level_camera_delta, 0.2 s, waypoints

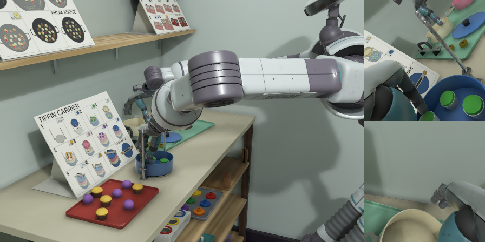R -212 564 1863, -1 100 0, -61 0 79, 119, tips 21 -37 138, 30 152 138, 6 152 139. L -135 567 1396, -24 97 8, 47 19 -86, 12, tips 22 -35 153, 23 -79 155, 9 -55 79. Base. Camera 635, 0 29 96, 100 -1 0

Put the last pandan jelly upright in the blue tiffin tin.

R501499500t500500500i500500500 L500500499500500500488t501492498i501509498m500500500 B500500500
